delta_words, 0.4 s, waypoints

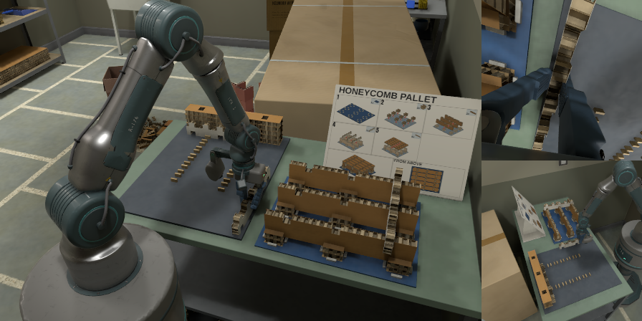R -26 834 932, 0 100 0, -93 0 37, 19. Base. Camera 872, -3 58 81, 100 5 0

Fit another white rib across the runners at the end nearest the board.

R right 3 up 25 near 1 tipaway 0 close 6
